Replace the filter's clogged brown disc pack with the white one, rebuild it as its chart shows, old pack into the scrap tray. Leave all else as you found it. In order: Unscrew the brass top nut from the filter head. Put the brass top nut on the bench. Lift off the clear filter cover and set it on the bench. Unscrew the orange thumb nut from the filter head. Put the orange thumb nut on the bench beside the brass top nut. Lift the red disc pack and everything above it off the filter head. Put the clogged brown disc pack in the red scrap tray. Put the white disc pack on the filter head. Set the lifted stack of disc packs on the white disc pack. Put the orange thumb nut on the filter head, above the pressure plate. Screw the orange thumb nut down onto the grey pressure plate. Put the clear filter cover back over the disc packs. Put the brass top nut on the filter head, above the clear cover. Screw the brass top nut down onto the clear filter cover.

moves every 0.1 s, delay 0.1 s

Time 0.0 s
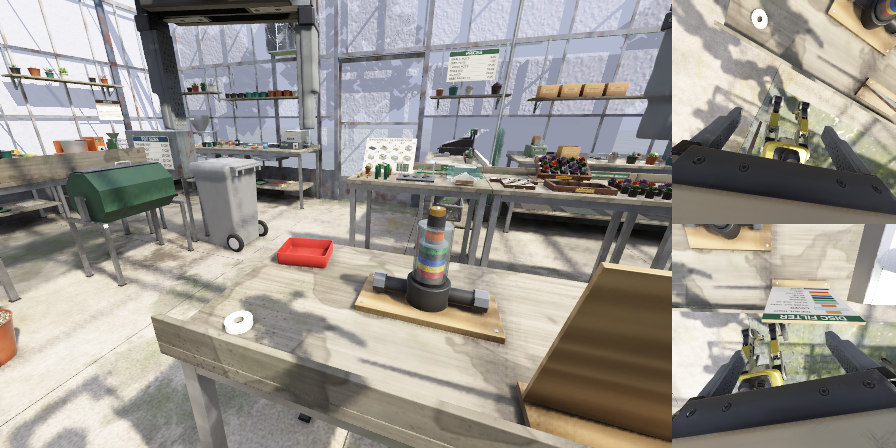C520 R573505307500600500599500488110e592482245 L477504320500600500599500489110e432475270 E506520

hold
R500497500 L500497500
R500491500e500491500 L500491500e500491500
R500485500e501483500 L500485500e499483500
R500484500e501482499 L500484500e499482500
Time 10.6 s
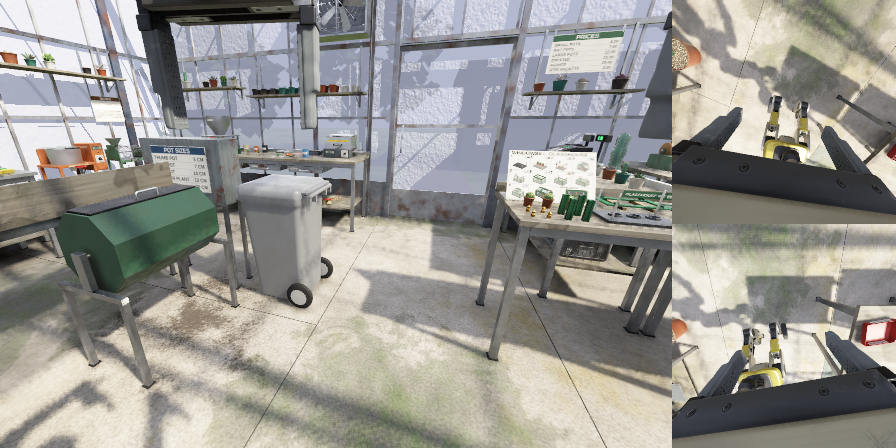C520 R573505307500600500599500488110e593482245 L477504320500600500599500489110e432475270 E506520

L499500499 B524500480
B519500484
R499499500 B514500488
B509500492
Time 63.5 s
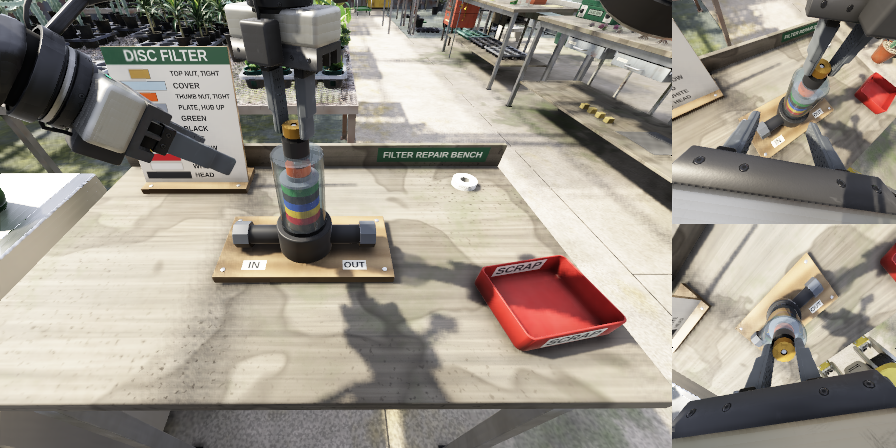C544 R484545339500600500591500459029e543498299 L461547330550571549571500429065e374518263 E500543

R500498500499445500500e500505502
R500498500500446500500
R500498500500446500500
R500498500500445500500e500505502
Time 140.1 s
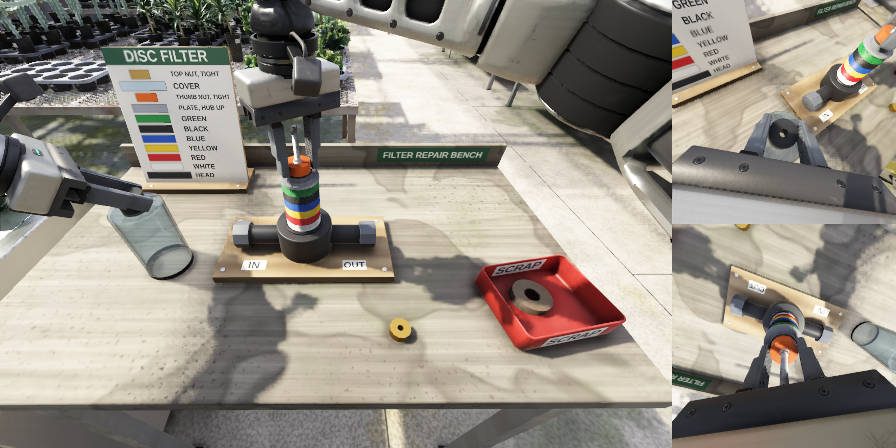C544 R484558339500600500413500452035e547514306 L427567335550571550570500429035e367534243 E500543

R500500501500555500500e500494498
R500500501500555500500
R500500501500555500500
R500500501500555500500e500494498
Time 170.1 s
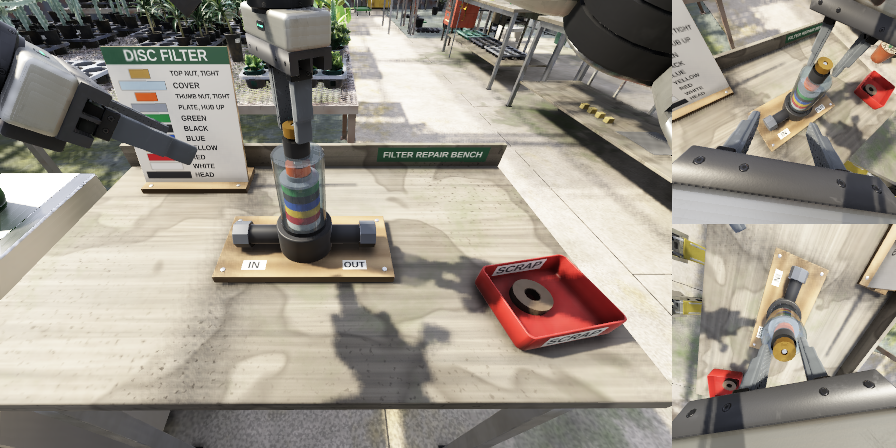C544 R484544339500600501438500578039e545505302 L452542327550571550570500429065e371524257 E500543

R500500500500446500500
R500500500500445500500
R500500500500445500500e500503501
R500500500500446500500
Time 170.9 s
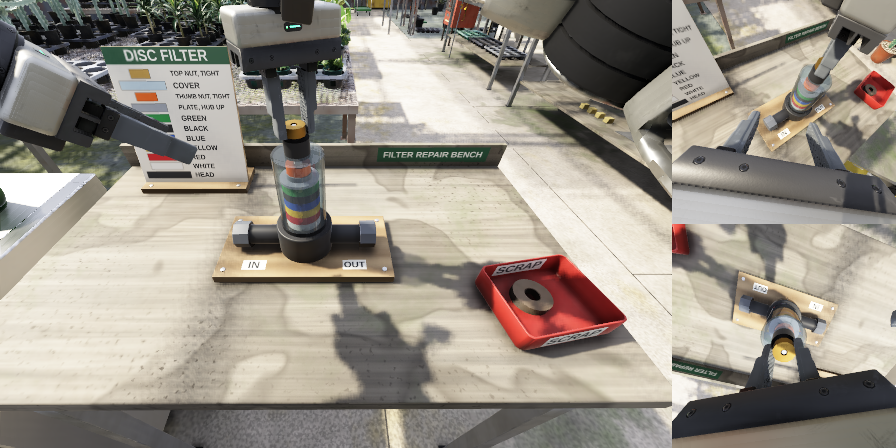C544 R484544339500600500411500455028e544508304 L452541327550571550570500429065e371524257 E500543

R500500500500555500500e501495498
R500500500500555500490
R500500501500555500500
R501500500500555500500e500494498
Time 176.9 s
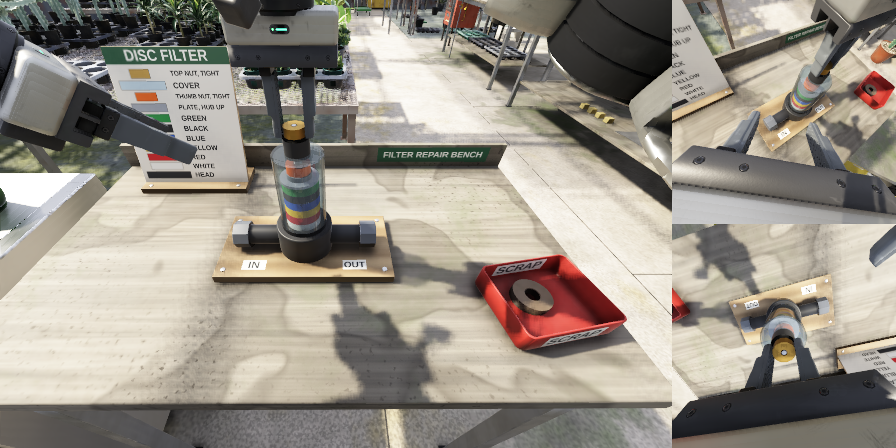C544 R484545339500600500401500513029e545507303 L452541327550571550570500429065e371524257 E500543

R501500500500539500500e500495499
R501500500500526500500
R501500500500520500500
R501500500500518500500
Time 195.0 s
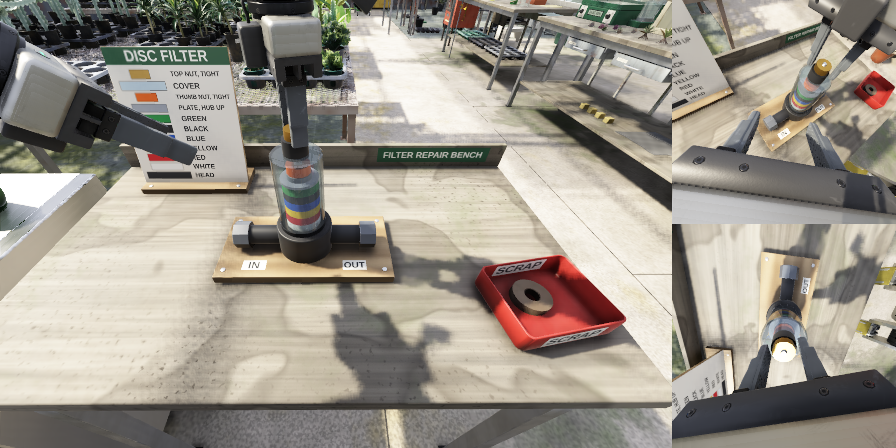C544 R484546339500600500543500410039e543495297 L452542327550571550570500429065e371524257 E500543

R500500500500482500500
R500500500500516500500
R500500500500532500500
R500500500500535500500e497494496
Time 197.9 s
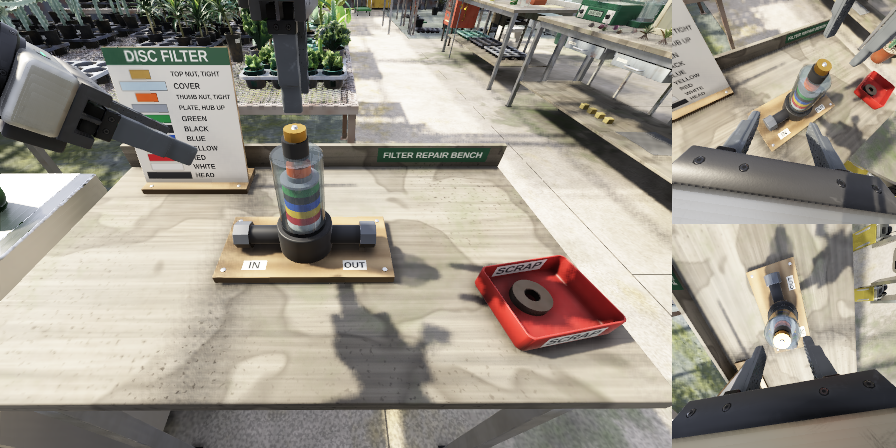C544 R488532337500600500498500400052e542489293 L452542327550571550570500429065e371524257 E500543

R529480480500481500500
R532485478500481500500
R533490477500482500500
R534495477499482500500e540494488
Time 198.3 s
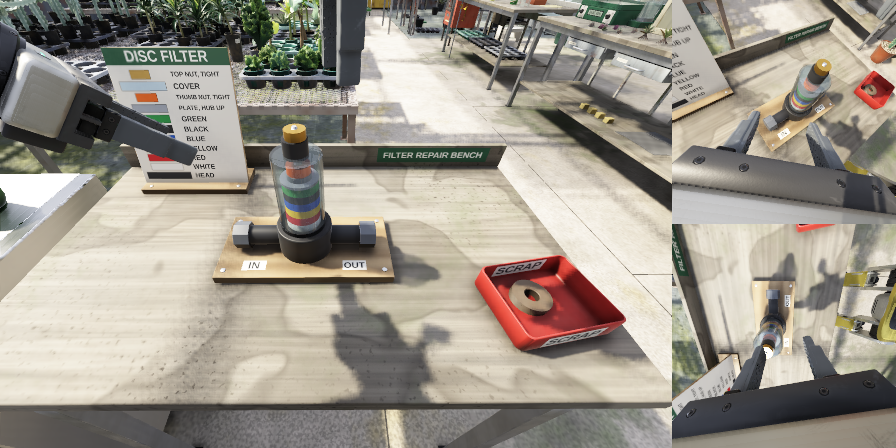C544 R500524328500600501526501404052e557483288 L452542327550571550570500429065e371524257 E500543

R533502477499481499500
R531511478500482499500
R524516484500484500500
R514518491499488500500
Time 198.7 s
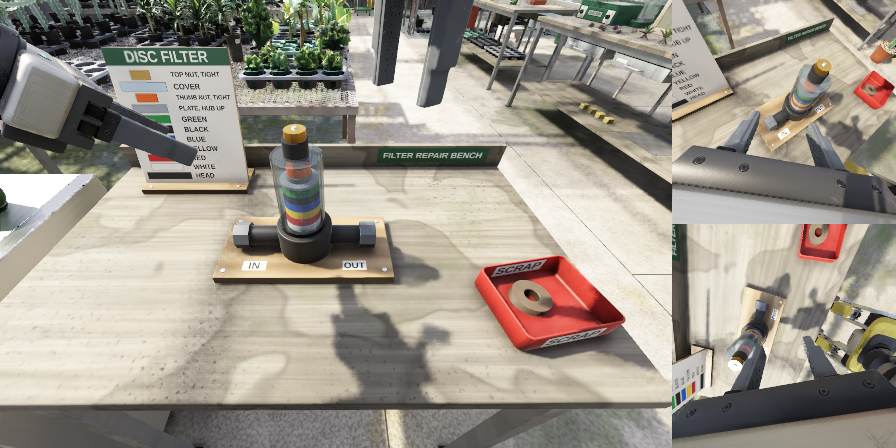C544 R514526318500600501552501415052e575482283 L452542327550571550570500429065e371525257 E500543

R505514496499493500500
R501507499
hold
hold
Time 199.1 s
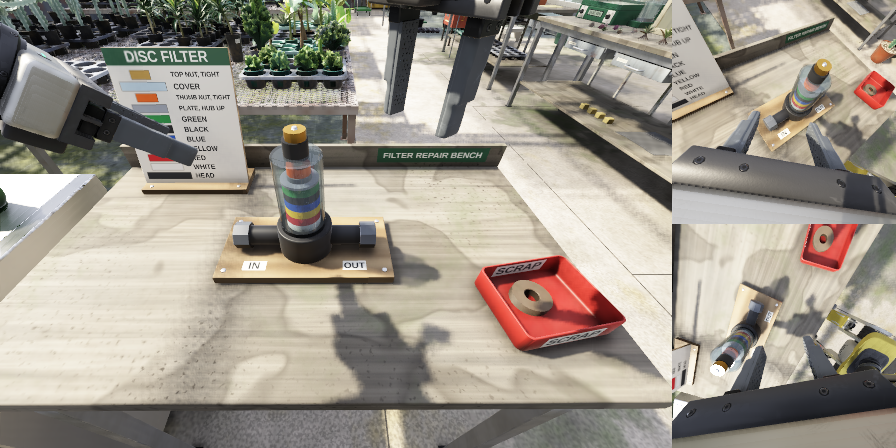C544 R517531317499600500560500420052e580485283 L452542327550571550570500429065e371525257 E500543

hold
hold
hold
R500500500500499500500
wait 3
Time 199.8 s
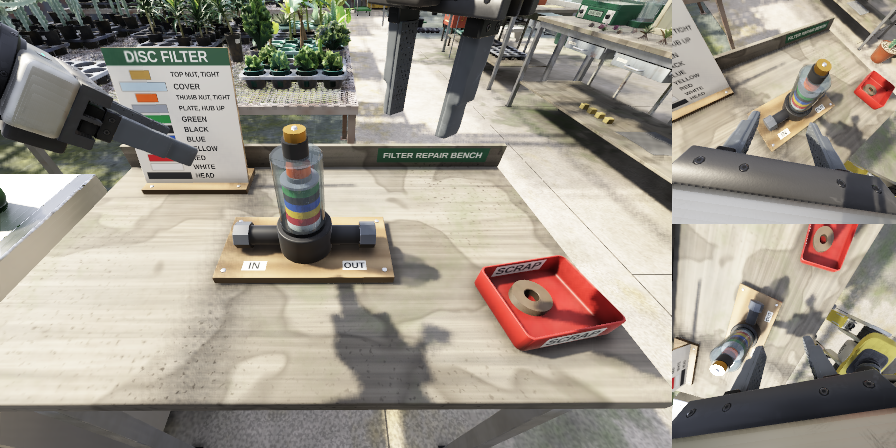C544 R517531317500600500560500420052e580485283 L452542327550571550570500429065e371524257 E500543

hold
hold
hold
hold
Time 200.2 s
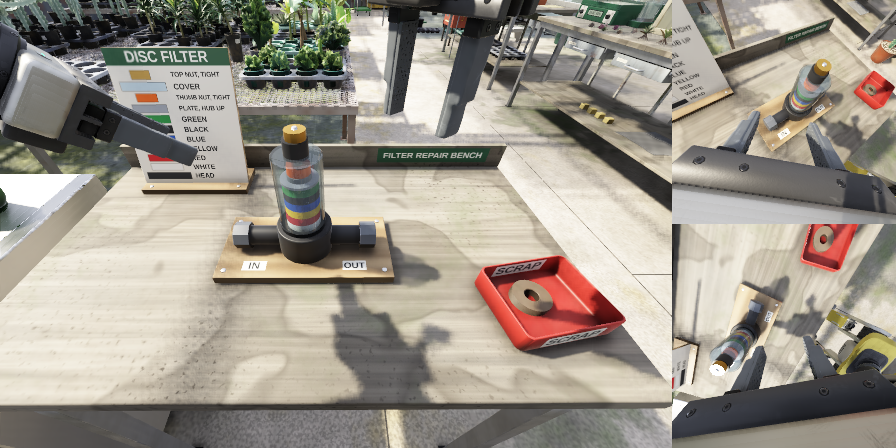C544 R517531317500600500560500420052e580485283 L452542327550571550570500429065e371524257 E500543

hold
hold
hold
hold
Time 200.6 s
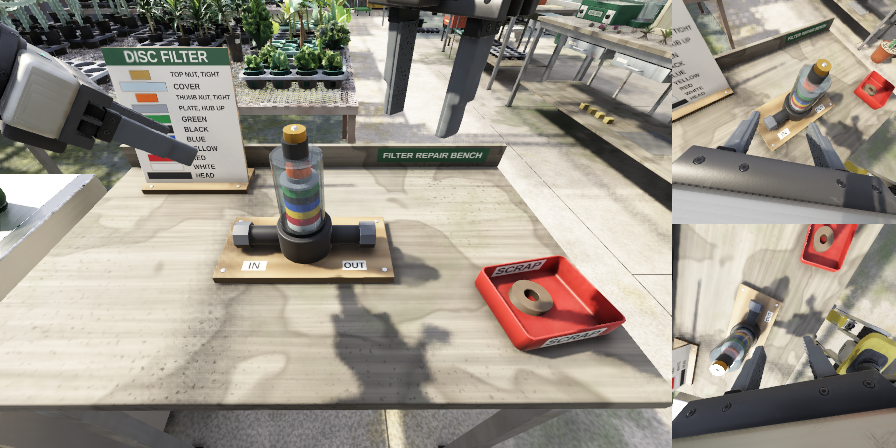C544 R517531317500600500560500420052e580485283 L452542327550571550570500429065e371524257 E500543

done
